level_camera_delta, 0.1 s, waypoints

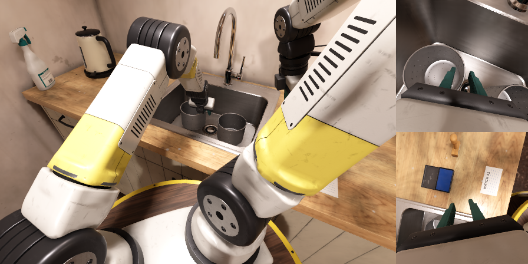R 290 354 473, 27 96 -1, -3 0 -100, 39. L 36 586 792, 15 82 55, 96 1 -27, 38. Camera 1408, 0 68 74, 100 0 0

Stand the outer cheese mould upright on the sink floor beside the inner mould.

R500500500500499499500 L490453468500500499500
